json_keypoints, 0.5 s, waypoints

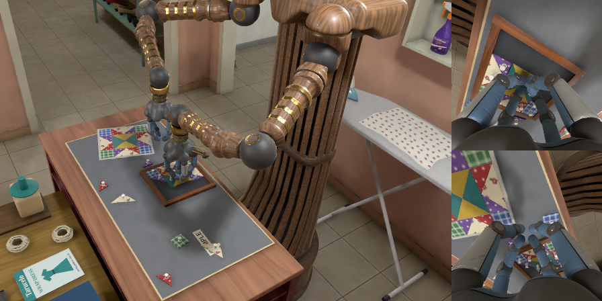R 497 -195 972, 0 0 -100, -30 95 0, 17, tips 0 -19 178, 19 0 179, 0 18 179, -18 0 179. L 519 39 935, -1 1 -100, 22 98 1, 5, tips 0 12 178, 12 0 178, 0 -12 178, -12 0 178. Base. Camera 1103 1229 2078, -44 -66 -61, -86 51 6
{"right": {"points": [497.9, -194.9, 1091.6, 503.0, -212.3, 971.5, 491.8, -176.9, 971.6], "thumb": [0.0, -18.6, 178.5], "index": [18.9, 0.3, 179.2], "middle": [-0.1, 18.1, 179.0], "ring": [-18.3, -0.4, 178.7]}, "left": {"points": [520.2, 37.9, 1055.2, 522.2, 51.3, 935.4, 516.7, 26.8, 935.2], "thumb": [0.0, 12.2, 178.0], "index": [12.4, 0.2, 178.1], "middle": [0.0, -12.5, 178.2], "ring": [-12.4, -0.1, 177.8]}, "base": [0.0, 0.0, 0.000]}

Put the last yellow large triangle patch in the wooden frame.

{"right": {"points": [497.8, -195.1, 1091.6, 502.9, -212.3, 971.5, 491.7, -177.1, 971.7], "thumb": [0.0, -18.7, 178.5], "index": [18.4, -0.1, 178.7], "middle": [-0.1, 17.6, 178.3], "ring": [-18.6, -0.4, 178.9]}, "left": {"points": [521.0, 37.1, 1041.2, 522.6, 48.0, 921.3, 518.2, 28.5, 921.1], "thumb": [0.0, 2.9, 172.7], "index": [-2.4, 0.2, 168.9], "middle": [0.3, 1.9, 169.7], "ring": [2.4, -0.1, 169.0]}}
